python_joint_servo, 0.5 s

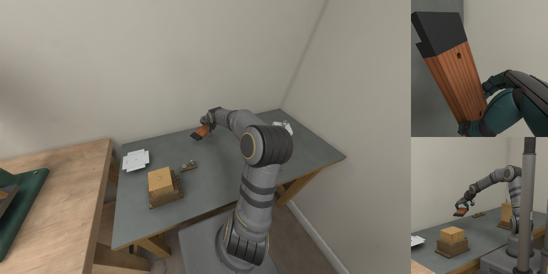R joints 38 21 32 100 -19 15 -37, 593 -97 126, 27 -45 -85, 86 51 0, 52, tips 13 8 105, 17 73 105, 3 73 105. Torso joints 474. Base. Camera 17 131 631, 68 -24 -69, -34 -94 0
arm.servo_j([0.661, 0.372, 0.560, 1.746, -0.337, 0.268, -0.654])
arm.gripper.move(0.052)
arm.move_thumb(0.013, 0.008, 0.105)
arm.move_index(0.017, 0.073, 0.105)
arm.move_middle(0.003, 0.073, 0.105)
torso.move(0.474)
base.move(0.000, 0.000, 0.000)

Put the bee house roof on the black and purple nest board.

arm.servo_j([1.700, 0.366, 1.330, 1.756, 0.336, 0.731, -1.821])
arm.gripper.move(0.037)
arm.move_thumb(0.015, 0.041, 0.097)
arm.move_index(0.017, 0.051, 0.102)
arm.move_middle(0.003, 0.060, 0.103)
